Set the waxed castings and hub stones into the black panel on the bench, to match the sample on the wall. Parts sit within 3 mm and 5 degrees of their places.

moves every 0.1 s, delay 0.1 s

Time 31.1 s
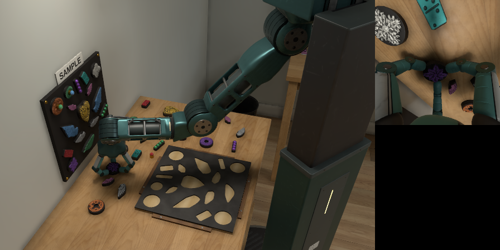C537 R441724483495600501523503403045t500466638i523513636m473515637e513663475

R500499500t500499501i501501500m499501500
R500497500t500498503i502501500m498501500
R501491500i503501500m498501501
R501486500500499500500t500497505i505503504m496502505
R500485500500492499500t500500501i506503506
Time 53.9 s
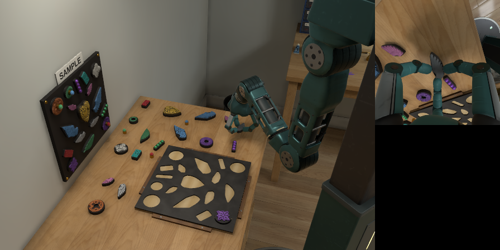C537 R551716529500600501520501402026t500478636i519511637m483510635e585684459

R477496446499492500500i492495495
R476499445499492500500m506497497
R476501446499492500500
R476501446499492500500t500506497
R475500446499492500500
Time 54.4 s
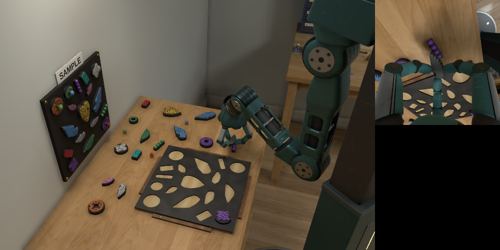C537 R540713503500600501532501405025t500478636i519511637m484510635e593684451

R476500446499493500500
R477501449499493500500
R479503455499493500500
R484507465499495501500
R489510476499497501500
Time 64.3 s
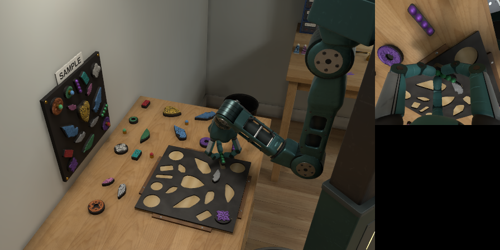C537 R532717494500600500514500401015t500487635i515509637m485508637e591685454

R500509500m509496494
R500509500m509496494
R500507500i491496494m509496494
R500505500i491496494m509496494
R501503500i491496494m509496494
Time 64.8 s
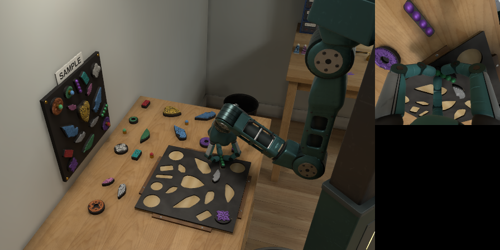C537 R532721494500600500514500401015t500487635i515509637m485508637e592684453

Ri491496494m509496494
Ri491496494m509496494
Ri491496494m509496494
Rt500502498i492496495m508497495
Rt500501499i497498498m503499498
R500501500t500499500i501500500m499500500
hold
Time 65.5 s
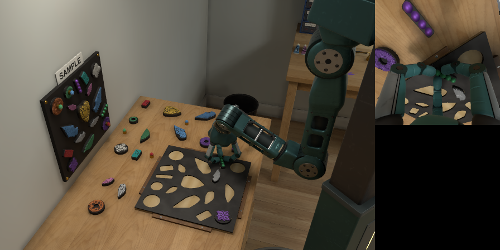C537 R532722494500600500514500401015t500487635i515509637m485508637e593684453

R500499500t500498500i502501500m498501500
R500493500t500497500i503502500m497502500
R499485501t500493501i505503500m495503500
R498481512501499500500t500488502i509505500m492505500
R496480526501498500500t500485503i512507503m488507502
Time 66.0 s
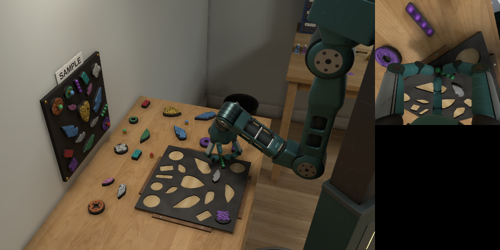C537 R532718495500600500514500401025t500481635i519511637m481511637e592684453

R494487544500496500500t500486505i510506504m489506504
R493494559500494500500
R492499567500494500500
R492500568500493500500
R492500568500493500500
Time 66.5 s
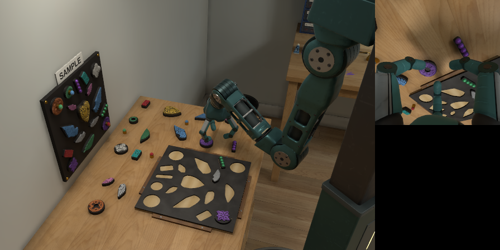C537 R528714521500600500522500402054t500465641i530517641m469518641e579684462

R492500568501493500500
R492500563501494501500
R493501557501495501500
R494504546501496501500
R495507535501496500500
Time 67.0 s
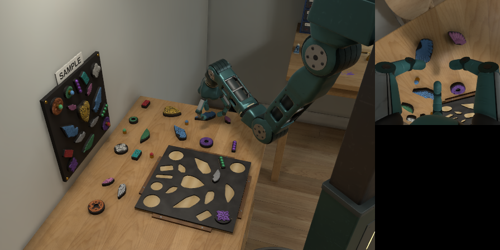C537 R524714553500600499532499405054t500465641i530517641m469518641e567677483

R497510519
R498510508
R500507501
R500503499
hold
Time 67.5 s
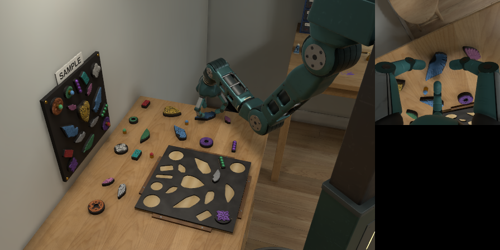C537 R523718560500600500535500406054t500465641i530517641m469518641e565674490

hold
hold
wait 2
R499507499503500501500
R499514499505500502500
R499516498504500502500
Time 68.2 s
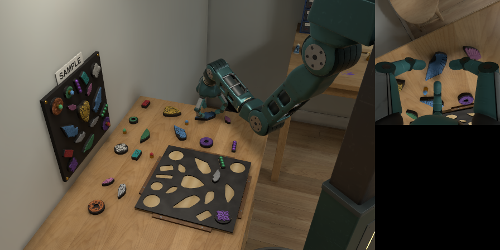C537 R523719560499600501535502406054t500465641i530517641m469518641e565674489

R500511499
R500505500
hold
hold
R500500500
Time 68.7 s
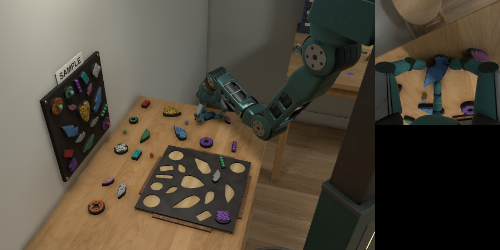C537 R523723559498600505535505406054t500465641i530517641m469518641e567676486

Rt500502498i498499496m502499496
R500501500t500506496i496498496m504498496
R500502500i496498497m504498497
Rt500503498i496498499m504498499
Rt500499500i495497500
Rt500498502i497498498m502499499
Rt500502501i495497497m504498498
